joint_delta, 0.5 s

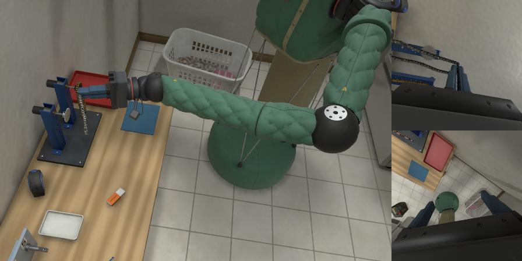R joints 126 64 -108 112 -70 98 -133, 667 -378 444, 0 0 -100, 0 -100 0, 110. L joints 90 29 -106 98 -19 -48 -157, 959 -57 272, 91 -42 2, -1 1 100, 4. Torso joints 673. Camera 1206 611 1032, -45 -41 -79, -78 62 12

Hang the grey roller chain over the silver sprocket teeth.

R503498502498503504501500 L541466467475553474504496 T494
